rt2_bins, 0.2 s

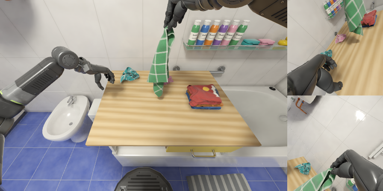R 539 -89 1262, 45 18 -87, 81 33 49, 0, tips 14 40 126, 23 52 126, 4 52 126, -12 47 122, -27 49 110. L 531 201 986, -4 -8 -100, -79 61 -2, 50, tips 15 -14 125, 21 -79 125, 4 -79 125, -12 -80 121, -28 -82 109. Base. Head 0 45. Camera 97 0 1373, 67 0 -74, 0 -100 0

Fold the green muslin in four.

0 133 131 127 129 129 116 255 128 128 128 128 128 128 128 128 128 128 128 128 128 128 128 124 119 132 120 133 147 122 128 128 128 128 128 128 128 128 128 128 128 128 128 128 128 128 128 128 128 128
